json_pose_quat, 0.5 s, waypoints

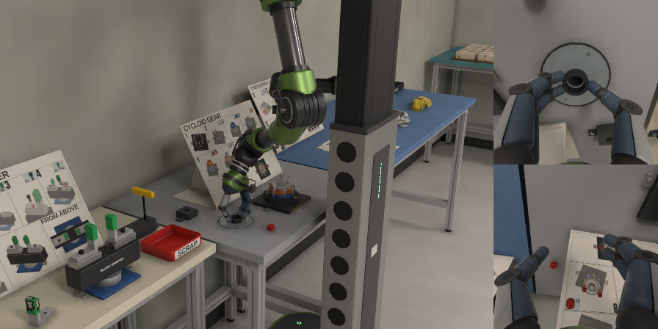R 290 -219 133, 0 0 -100, -26 97 0, 81, tips 0 -50 145, 12 49 147, -12 48 147. L 195 232 24, 0 0 -100, 28 96 0, 32, tips 0 26 145, 12 -24 147, -12 -22 146. Base. Camera -832 1705 856, 52 -78 -35, -83 -56 0
{"right": {"position": [0.290, -0.219, 0.133], "rotation": [0.003, -0.132, 0.991, 0.001], "gripper": 0.081, "thumb": [0.000, -0.050, 0.145], "index": [0.012, 0.049, 0.147], "middle": [-0.012, 0.048, 0.147]}, "left": {"position": [0.195, 0.232, 0.024], "rotation": [0.000, 0.142, 0.990, 0.001], "gripper": 0.032, "thumb": [0.000, 0.026, 0.145], "index": [0.012, -0.024, 0.147], "middle": [-0.012, -0.022, 0.146]}, "base": [0.000, 0.000, 0.000]}

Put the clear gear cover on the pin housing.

{"right": {"index": [0.012, 0.048, 0.147], "middle": [-0.012, 0.049, 0.147]}, "left": {"position": [0.187, 0.200, 0.086], "rotation": [0.000, 0.239, 0.971, 0.001], "gripper": 0.017, "thumb": [0.000, 0.016, 0.142], "index": [0.012, -0.015, 0.145], "middle": [-0.012, -0.015, 0.144]}}
